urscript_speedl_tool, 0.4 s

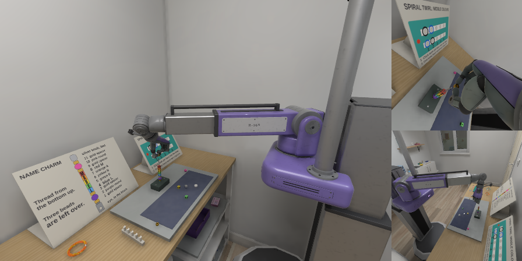R -185 407 849, 1 100 0, 46 0 89, 0, tips 18 34 104, 19 59 104, 6 35 84, -8 31 76, -18 31 68. Camera 1398, 0 30 95, 100 0 0

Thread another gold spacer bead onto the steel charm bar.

speedl(in_tool([0.003, 0.001, 0.013, 0.00, 0.00, 0.00]), a=5)
rq_move(255)
set_thumb([0.000, 0.000, 0.000])
set_index([0.000, 0.000, 0.000])
set_middle([0.000, 0.000, 0.000])
set_ring([0.000, 0.000, 0.000])
set_little([0.000, 0.000, 0.000])
